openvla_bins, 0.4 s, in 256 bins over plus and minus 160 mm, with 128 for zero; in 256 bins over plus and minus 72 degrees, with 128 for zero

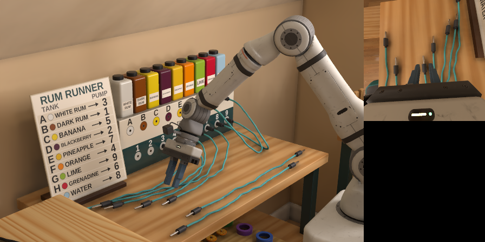R -30 183 1651, -32 94 -5, -73 -22 64, 23. Base. Camera 799, -1 -94 -34

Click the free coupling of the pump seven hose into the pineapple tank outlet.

128 137 131 129 127 128 52 128 128 128
